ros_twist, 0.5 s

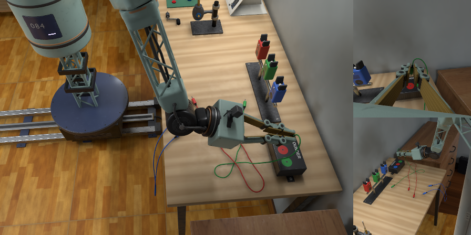R 738 860 160, 8 95 -30, 98 -14 -17, 10. Camera 1164 513 920, -56 2 -82, 6 100 -2

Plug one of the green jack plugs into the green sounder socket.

twist: {linear: {x: 0.060, y: 0.014, z: 0.002}, angular: {x: 0.30, y: -0.31, z: 0.26}}
gripper: {position: 0.000}
